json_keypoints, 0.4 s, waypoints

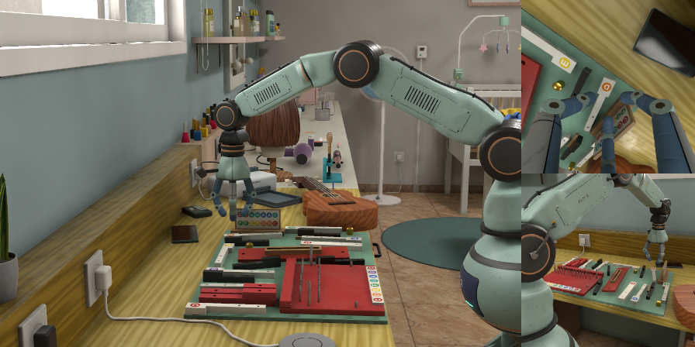R 584 -205 80, 0 0 -100, 9 -100 0, 41, tips 0 -28 147, 25 14 147, -25 14 147. Base. Camera 371 1483 521, 8 -98 -20, -100 -8 -1
{"arm": {"points": [583.3, -205.3, 200.1, 581.0, -174.5, 80.2, 586.7, -235.4, 80.0], "thumb": [0.0, -28.3, 146.8], "index": [24.9, 14.5, 146.7], "middle": [-24.8, 14.4, 146.7]}, "base": [0.0, 0.0, 0.000]}

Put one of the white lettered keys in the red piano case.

{"arm": {"points": [583.1, -205.7, 145.1, 581.1, -175.0, 25.2, 586.8, -236.0, 25.1], "thumb": [0.0, -28.4, 146.8], "index": [24.9, 13.9, 147.2], "middle": [-24.6, 14.8, 147.2]}}
